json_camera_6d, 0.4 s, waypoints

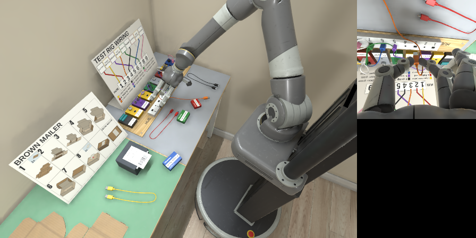R -81 -159 1151, -44 48 76, -34 69 -64, 8, tips 0 -17 175, 30 95 176, 0 14 178, -30 95 176. Base. Camera 1777, 0 -58 -82
{"arm": {"position": [-0.081, -0.159, 1.151], "rotation": [0.835, 0.532, 0.140, -0.336, 0.695, -0.636], "gripper": 0.008, "thumb": [0.000, -0.017, 0.175], "index": [0.030, 0.095, 0.176], "middle": [0.000, 0.014, 0.178], "ring": [-0.030, 0.095, 0.176]}, "base": [0.000, 0.000, 0.000]}

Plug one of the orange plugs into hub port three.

{"arm": {"position": [-0.107, -0.145, 1.175], "rotation": [0.760, 0.629, 0.161, -0.409, 0.657, -0.634], "gripper": 0.000, "thumb": [0.000, 0.005, 0.164], "index": [0.030, 0.095, 0.176], "middle": [0.000, -0.021, 0.159], "ring": [-0.030, 0.096, 0.176]}, "base": [0.000, 0.000, 0.000]}
